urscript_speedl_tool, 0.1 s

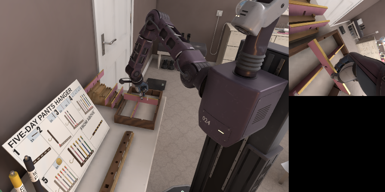R 22 621 948, 28 92 -27, 17 23 96, 0, tips 13 32 105, 17 46 103, 4 45 102, -8 34 56, -18 33 50. Base. Camera 1467, 3 54 84, 100 -6 0

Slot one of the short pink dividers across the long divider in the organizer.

speedl(in_tool([-0.004, 0.000, 0.019, 0.00, 0.00, 0.00]), a=5)
rq_move(255)
set_thumb([0.000, 0.000, 0.000])
set_index([0.000, 0.000, 0.000])
set_middle([0.000, 0.000, 0.000])
set_ring([0.000, 0.000, 0.000])
set_little([0.000, 0.000, 0.000])
set_base([0.000, 0.000, 0.00])
